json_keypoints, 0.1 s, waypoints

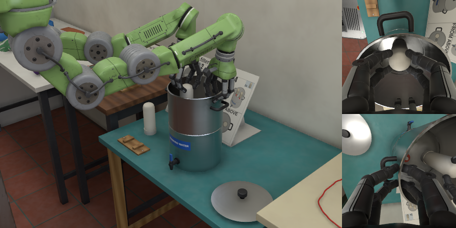R 641 -209 290, -4 17 -98, -22 96 17, 0, tips 19 -5 145, 18 6 146, -18 5 146, -18 -6 145. L 609 -71 290, 0 1 -100, 100 7 0, 22, tips 20 19 145, 18 -20 146, -18 -21 146, -18 23 146. Base. Camera -124 -1166 886, 46 75 -47, 85 -53 -3
{"right": {"points": [646.1, -229.5, 408.5, 643.3, -219.0, 288.6, 638.8, -199.8, 292.0], "thumb": [18.8, -5.3, 145.1], "index": [18.4, 5.8, 145.7], "middle": [-18.4, 5.4, 145.6], "ring": [-18.4, -5.8, 145.5]}, "left": {"points": [609.2, -72.1, 410.1, 630.3, -69.6, 290.2, 588.0, -72.6, 290.1], "thumb": [19.9, 18.7, 144.8], "index": [18.4, -19.7, 145.8], "middle": [-18.4, -20.6, 145.7], "ring": [-18.4, 23.4, 146.4]}, "base": [0.0, 0.0, 0.000]}

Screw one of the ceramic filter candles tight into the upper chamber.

{"right": {"points": [645.7, -229.1, 409.7, 642.9, -218.1, 289.8, 638.3, -198.9, 293.3], "thumb": [18.4, 22.6, 126.2], "index": [18.4, -37.7, 106.2], "middle": [-18.4, -37.5, 107.3], "ring": [-18.4, 35.8, 112.7]}, "left": {"points": [609.2, -73.3, 411.0, 622.7, -71.5, 291.0, 595.5, -73.5, 291.0], "thumb": [18.9, 6.9, 139.9], "index": [18.4, 2.5, 136.7], "middle": [-18.4, 2.1, 136.0], "ring": [-18.4, -2.0, 135.9]}, "base": [-0.6, 0.2, 0.000]}
